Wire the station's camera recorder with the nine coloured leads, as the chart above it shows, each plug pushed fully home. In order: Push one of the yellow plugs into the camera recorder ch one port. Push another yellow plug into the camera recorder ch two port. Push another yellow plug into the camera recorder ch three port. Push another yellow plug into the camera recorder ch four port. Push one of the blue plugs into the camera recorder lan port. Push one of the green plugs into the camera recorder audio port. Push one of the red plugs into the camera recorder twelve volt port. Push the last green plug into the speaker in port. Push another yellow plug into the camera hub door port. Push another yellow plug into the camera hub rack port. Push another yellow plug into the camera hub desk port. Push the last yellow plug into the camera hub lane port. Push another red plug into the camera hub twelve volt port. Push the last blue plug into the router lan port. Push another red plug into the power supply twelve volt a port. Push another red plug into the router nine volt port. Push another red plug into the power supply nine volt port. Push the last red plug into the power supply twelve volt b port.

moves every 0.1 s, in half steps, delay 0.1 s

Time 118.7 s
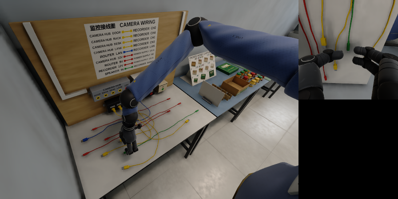C542 R479688353491599493556499417023t500476659i515523660m485522660e558542412

R501558498t500506497i500495498m500495498
R502544496t500500501i500499501m500500501e484532488
R504530497t500504499i500496499m500497499
R501512498502500501500t500496503i500502502m500502502
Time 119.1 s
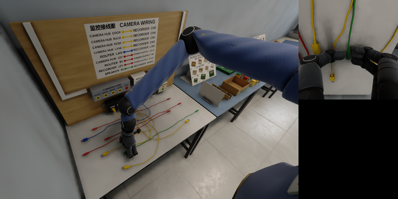C542 R479700353494600493556498417015t500481656i515519658m485519658e554550409

Rt500496501
Rt500496501i500503501
hold
Rt500505500i500495500m500496500
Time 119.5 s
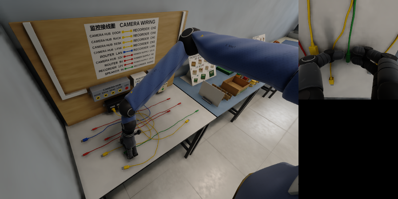C542 R479702353494600494556498417018t500479658i515520660m485520660e554551409

R499502497t500506500i500495500m500495500
R500506496i500495500m500495500
Rt500504500i500495500m500495500
R501502498i500496501m500495500
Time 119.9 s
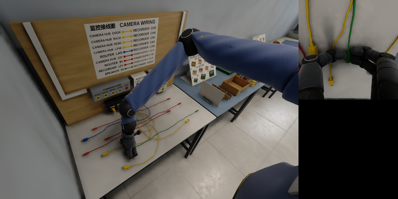C542 R479703352494600494556498417009t500484658i515515659m485515660e553551409

Rt500503501i500496501m500495500
Rt500498500i500496501m500501500
Rt500502498i500498499m500497498
Rt500503498i500498499m500496498
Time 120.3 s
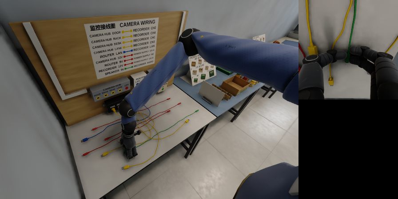C542 R479703353494600494556498417006t500484659i515511660m485513661e553551409

hold
hold
hold
hold
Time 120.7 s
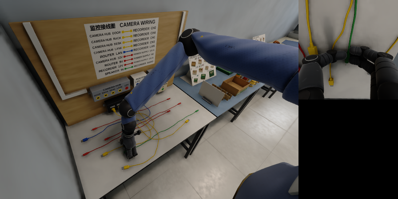C542 R479703353494600494556498417004t500485658i515511659m485512660e553552408

hold
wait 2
R501498498
R499492497
R499480497
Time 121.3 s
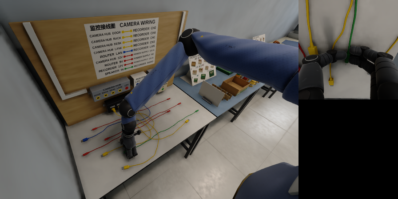C542 R479703353494600494556498417004t500485658i515511659m485512660e553552409

R499454497
R501436498
R501450498
Rt500504498i500497499m500496498
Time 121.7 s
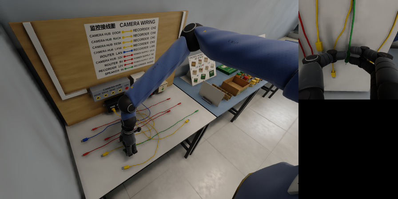C542 R479695353493600494556499417004t500485658i515512659m485511660e555546410

Rt500505498
Rm500495498
Rt500506497i500496498
R502492501500502500500i500495498m500494497
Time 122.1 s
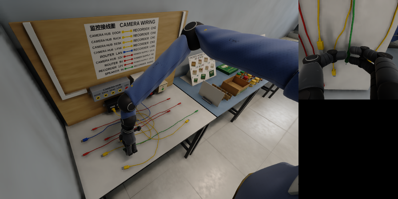C542 R479693353494600494556498417003t500486658i515511660m485512660e555545410

R507478514500508500500t500507497e513486506
R513468533500516500500t500507496m500493496e531478515
R523466564500528500500i500494497m500492496e559480526
R535472590500540500500t500508495e580488532
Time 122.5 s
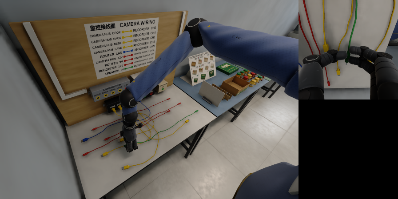C542 R480690356493600494551498414003t500486659i515511660m485512660e559542412

R540476606500546500500e593490533
R541480613500548500500e594492530
R542486616502550501500t500510494i500493496m500491495e590492525
R542490616502550501500e584496520
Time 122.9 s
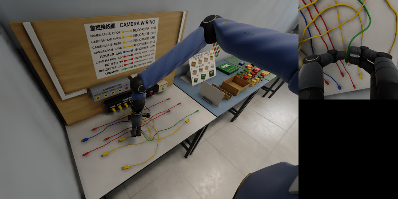C542 R489684381491600496517498402003t500486659i515510660m485512660e577539419

R543492614502550501500e581502516
R542490616502550501500t500511494i500492496m500489495e572502512
R543494614503550499500e566504510
R541496617503550499500t500512493i500491495m500488494e555510506
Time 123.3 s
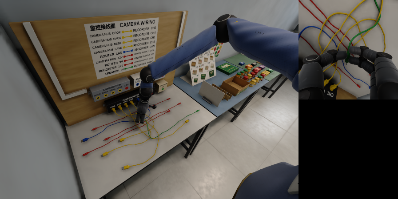C542 R497683403490599500485499401002t500486659i515510659m485512660e594538422

R540498616503550499500e551510504
R537500617504548502500t500513492i500490495m500487493e539512503
R537502617504548502500e528512502
R533504616503548499500t500514491
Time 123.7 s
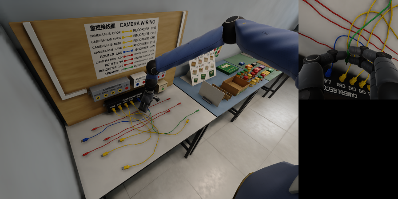C542 R507684431491599505447499415002t500486659i515510659m485511661e605539423

R528508609503540499500t500515490i500489494m500486492
R518512597504530500500
R508516572
R497512547502504501500t500516489i500488493m500485491
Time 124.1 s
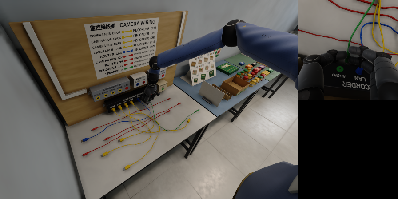C542 R512686452493599507428500431002t500486659i515509660m485511661e608543423

R494504522
R498498504t500517489m500484491
Rt500515490i500489494m500486492
Rt500515491i500490495m500486493
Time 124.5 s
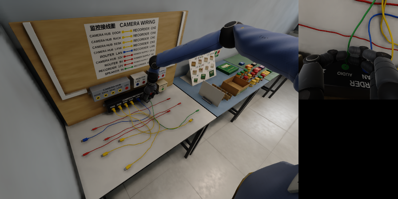C542 R511688458493599508426500432001t500486659i515509660m485511661e606544423

hold
Ri500490494
R498500499500502500500
R496500503500506500500
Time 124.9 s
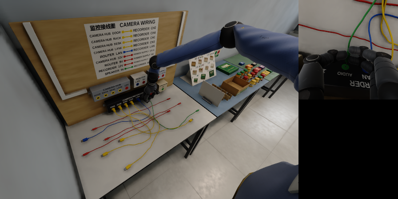C542 R511688458492599508426500432001t500486659i515509660m485511661e606544423

R494500504502506501500
R494500504502506501500
R494500504e483504499
R493496505
